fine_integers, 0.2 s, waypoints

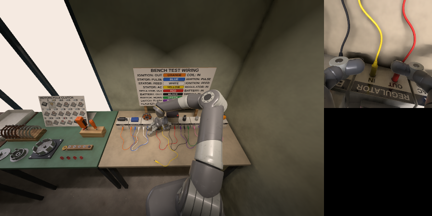R 637 -8 56, 4 -7 -100, 4 100 -7, 41, tips 0 -33 158, 30 122 159, 0 31 160, -30 126 155. Base. Camera 21 138 907, 71 -17 -68, -23 -97 0
63743,-778,5611,602,30990,-1056,4071,0,-3306,15821,3034,12234,15915,0,3095,16031,-3034,12649,15529,0,0,0

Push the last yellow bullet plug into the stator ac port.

60388,229,7997,-616,31037,-871,4041,0,-3258,15810,3034,12512,15644,0,3079,16041,-3034,12642,15523,0,0,0
